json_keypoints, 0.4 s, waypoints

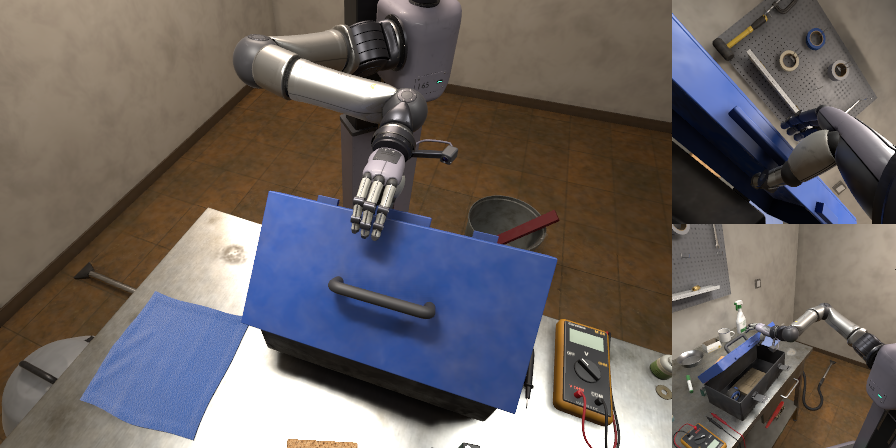R 551 -357 283, 50 -44 -75, 56 -50 66, 69, tips 13 -2 104, 17 79 106, 3 80 105, -11 80 103. Camera 858 -530 693, -62 22 -75, 37 93 -3
{"arm": {"points": [491.4, -303.9, 373.0, 526.1, -334.9, 253.9, 575.7, -378.8, 312.6], "thumb": [12.7, -1.8, 104.2], "index": [17.3, 79.1, 105.7], "middle": [3.1, 79.6, 105.4], "ring": [-10.5, 80.0, 102.5]}}

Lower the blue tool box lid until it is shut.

{"arm": {"points": [457.3, -244.3, 295.3, 490.9, -302.0, 186.4, 532.9, -338.7, 254.1], "thumb": [13.0, -0.9, 104.4], "middle": [3.2, 80.0, 105.3], "ring": [-10.5, 80.2, 102.5]}}
